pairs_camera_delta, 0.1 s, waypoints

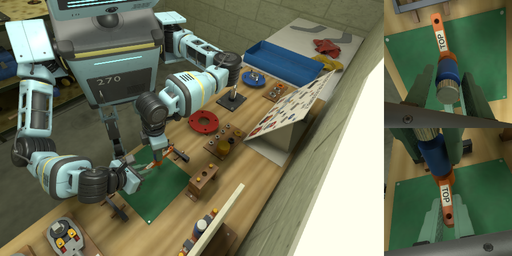R -160 146 701, 47 -2 88, 76 52 -39, 14. L -122 85 695, -6 67 74, 40 69 -60, 40. Base. Camera 701, 7 -66 -75

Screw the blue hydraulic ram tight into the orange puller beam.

R: position x=+0 y=+1 z=+1 rotation rx=-0.3 ry=+0.1 rz=+0.2 grip=-14 | L: position x=+0 y=+0 z=+0 rotation rx=-1.6 ry=+18.2 rz=+20.0 grip=-38 | base forward=+0 left=+0 turn_left=+0.0
